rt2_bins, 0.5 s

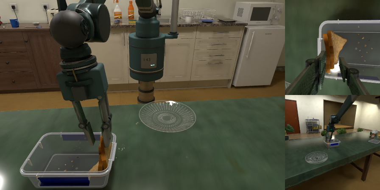R 1115 -289 108, 8 13 -99, -10 -98 -14, 36. Camera 1585 -212 491, -88 10 -47, 11 99 0

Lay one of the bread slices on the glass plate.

0 128 123 118 128 128 128 199
